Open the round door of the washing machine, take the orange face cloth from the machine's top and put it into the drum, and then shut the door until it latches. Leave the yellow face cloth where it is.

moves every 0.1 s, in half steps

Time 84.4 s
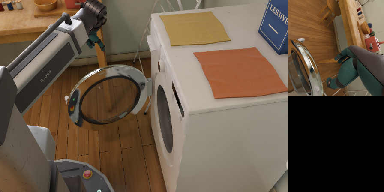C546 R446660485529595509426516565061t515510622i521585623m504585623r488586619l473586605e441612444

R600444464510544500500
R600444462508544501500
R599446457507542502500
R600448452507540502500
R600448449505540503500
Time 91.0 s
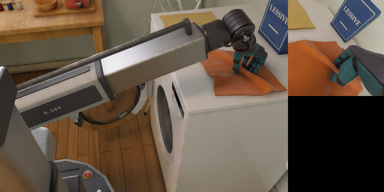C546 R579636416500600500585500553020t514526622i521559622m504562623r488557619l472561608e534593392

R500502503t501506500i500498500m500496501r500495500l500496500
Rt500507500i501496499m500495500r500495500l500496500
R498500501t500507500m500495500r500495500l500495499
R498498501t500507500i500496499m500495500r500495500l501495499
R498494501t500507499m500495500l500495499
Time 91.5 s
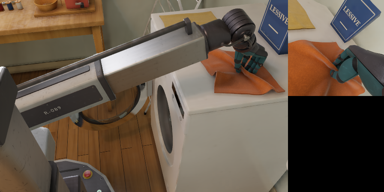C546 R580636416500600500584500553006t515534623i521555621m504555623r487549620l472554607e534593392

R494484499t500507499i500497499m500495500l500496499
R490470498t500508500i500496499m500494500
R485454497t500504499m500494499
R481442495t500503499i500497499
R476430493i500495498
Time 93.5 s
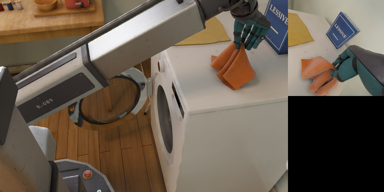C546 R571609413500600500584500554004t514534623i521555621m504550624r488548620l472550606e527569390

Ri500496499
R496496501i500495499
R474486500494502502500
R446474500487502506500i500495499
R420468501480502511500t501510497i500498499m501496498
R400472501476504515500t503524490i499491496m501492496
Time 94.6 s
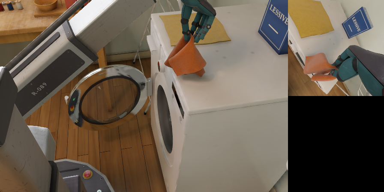C546 R528603413485594469585528544000t514536623i521551620m505551624r488547620l472550606e494561404

R383540515478502508500
R392556516479502506500i498482491
R400572517479500506500
R410586517479500506500
R421596518479500506500
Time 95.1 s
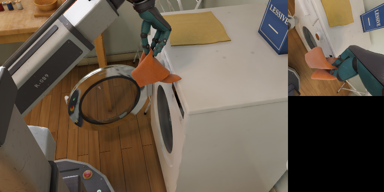C546 R500620416480586452584540536000t514536623i521551620m505551625r488547620l472550606e470578414

R437606518478502508500
R449612516478504508500
R460616515475504507500
R472620513473504504500
R483622511476504502500
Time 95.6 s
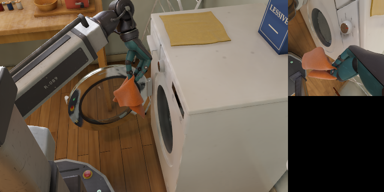C546 R486652419474571434582552523000t514536623i521551620m505551625r488547620l472550606e461607426

R489622509477502501500
R497622505477498498500
R501624504481494495500
R507624502486490493500
R508622501491486492500
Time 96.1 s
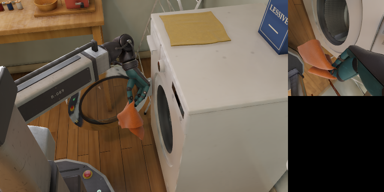C546 R486686420478556420583553514000t514536623i521550620m505551625r488547620l472550606e459639435

R510620500494482489500
R514620499500478487500
R518618500504472483500
R525614505511466478500
R535602515520462474500t506539478
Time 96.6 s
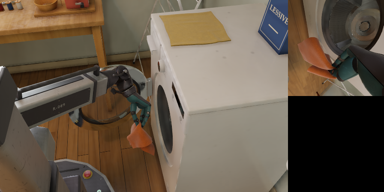C546 R492719419504557418585542533000t514537623i521551620m505551625r488547620l472550606e453668432

R546590527524458470500
R559568540525458467500
R567548551526460466500
R570532551523468468500
R569522547518476475500
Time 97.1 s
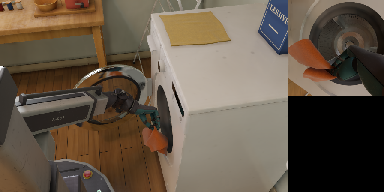C546 R510737431547564439575508566000t514538623i521552620m505552625r488547620l472550606e452688425

R572516544515482477500
R575514542512486477500
R577512540511490478500
R580512538508494481500
R582512537508496481500
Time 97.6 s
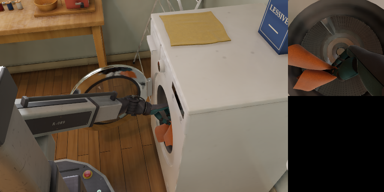C546 R531742442565558451566488574000t514539623i521552620m505552625r488547620l472550606e466700429

R582514537509496482500
R582514534507496484500
R581516532506498485500
R581520532507498486500
R581522529507500489500
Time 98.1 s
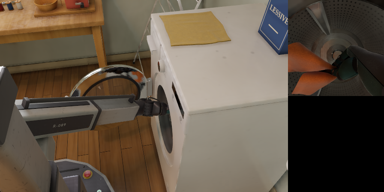C546 R553748451573552456562475574000t514539623i521552620m505552625r488547620l472550606e483712437

R580526528506500492500
R575530529509500495500
R551536518515500506500
R524542504521502516500
R503544497526502522500
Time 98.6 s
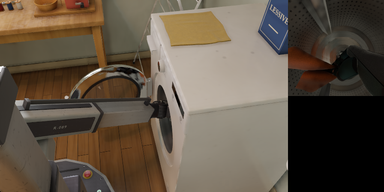C546 R568759457571559461564469570000t514539623i521553620m505553626r488547620l472550606e499722441

R492542496532502526500
R487536497529502526500
R487528500525502521500
R493516501516500513500
R498504501
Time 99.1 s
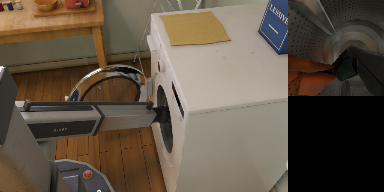C546 R565769456557579477572467561000t514539622i521553620m505553626r488547620l472550606e501723436

hold
hold
hold
hold
R500498500
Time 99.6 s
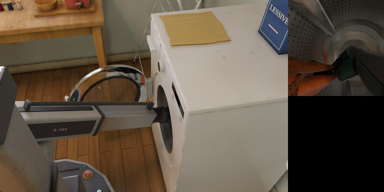C546 R565769457556579477572467561000t514539622i521553620m505553626r488547620l472550606e501723436

R502500499
hold
hold
hold
hold
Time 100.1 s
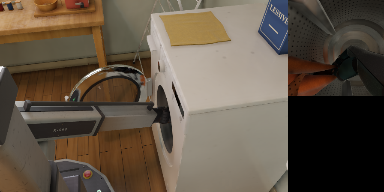C546 R565769456556579477572467561000t514539622i521553621m505553626r488547620l472550606e501723435

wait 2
R500498500
Rt505530484i498484493m500489494r499504501l500502501
Rt502507498i500508502m499511501r498522505l495517503
Rt500469503i500532503m499540501r498543504l496540498
Rt501457501i499548498m500551497r499545500l501546492
Rt501456500i499537497m501538496r501531497
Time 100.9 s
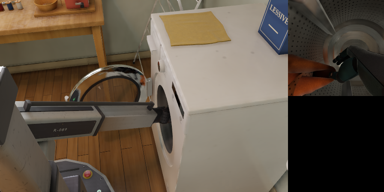C546 R566769456556579477572467561053t515517626i523582624m503588627r485586624l468586606e501723435

Rt500475497i498518497m501516496r503514497l502514494
Rt500487497i499508497m500504498r502508497l501505497
Rr501505498
Rt500497499i500503499r500505498
hold
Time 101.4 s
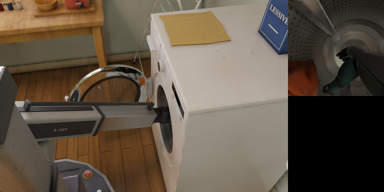C546 R566769456557579477572467561093t515490622i521604619m504605623r487605620l471601599e501723435

hold
hold
R476490496494500499500t500501500i500499500m500499500r500499500l500499500
R452482492489500499500t500505500i500496501m500495500r500495500l501497502
R432478486484498500500t500508500i500493502m500492500r500492500l501495503
R419478481478496502500t500510500i500491503m500490500r500490500l500493504
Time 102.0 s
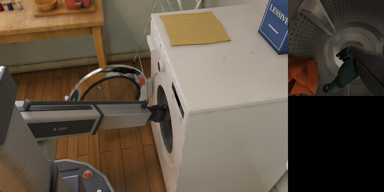C546 R556766454557577472571471564091t515495622i521600620m504600623r487601620l472598600e493719435

R413476476474494503500t500511500m500489500r500490500l500493503
R410476473473492504500t500511500i500494501m500489500r500490500l500493503
R411474470472492507500t500511500i500494501m500489500r500489500l501492503
R412474469472490510500t500509500i500492501m500489500r500489500l500493502
R414472467472488513500t500507500i500490501m500489500r500489500l500492502
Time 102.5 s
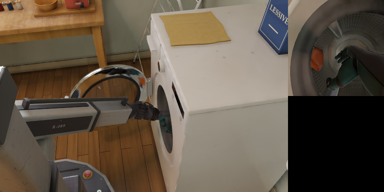C546 R532758446556571458566491574060t516511622i521588623m504583623r488584620l472586605e472708430

R415466466470488514500t499505500i500489500m500489500r500489500l500491502
R418458466469486515500t499505500i500489500m500489500r500489500l500494502
R423448470467484517500t500506500i500490500m500495500r500495500l500494501
R430428477461480519500t500507500i500490500m500495500r500495500l500493501
R437410487455476521500t500507500i500495500
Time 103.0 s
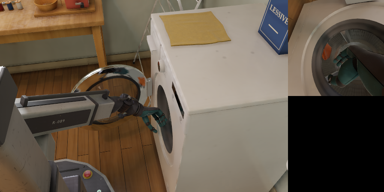C546 R510744437554564446553524581037t515520622i521572623m504570623r488571620l472575607e456690425

R446396503455476524500t500508500i500496500l500495500
R453390518455476524500t500504500
R456388531459474523500t500503499i500497500m500499500
R455390540464472522500t500502500i500499500
R453392546467470519500
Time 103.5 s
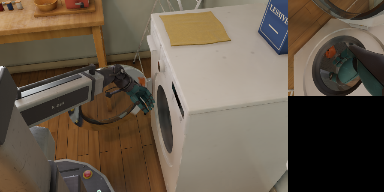C546 R497715442558553438523563574026t515527622i521567623m504567623r488568620l472570607e449662434

R451394551471468518500t500501500
R449398555476468517500m500501500
R447400559481466515500
R445404563485462513500
R444408567486460511500
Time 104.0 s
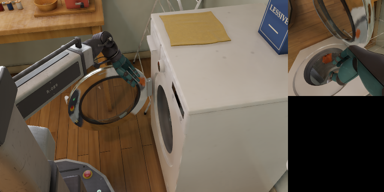C546 R482687457570550449489578562025t515528622i521567623m504568623r488568620l472570607e441638446

R442416571488456510500
R438424576490454510500
R432436581492452509500
R428452585490450510500
R420478586484450515500
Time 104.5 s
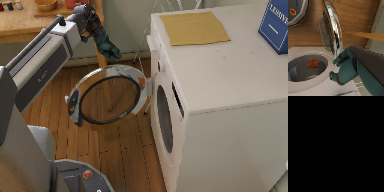C546 R464668479581554478458580542025t515528622i521567623m504568623r488568620l472570607e428621458

R412504582478450518500
R409530569470452520500
R408552552464458522500
R413568535458464521500
R420576519454468522500
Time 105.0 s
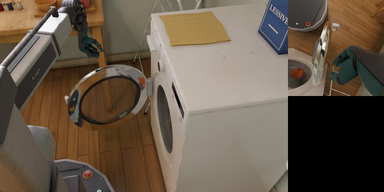C546 R440678495576565494435576495025t515528622i521567623m504568623r488568620l472570607e415626479

R430576506455474521500
R442574499460480517500
R459564497468484511500
R475552497475490507500
R486530499485496504500
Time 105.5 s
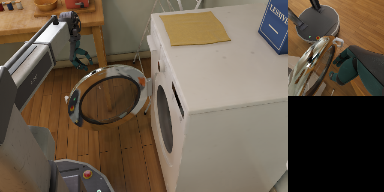C546 R426696494569570484430559459025t515528622i521567623m504568623r488568620l472570607e407644492

R496510501
hold
hold
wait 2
R501502502
hold
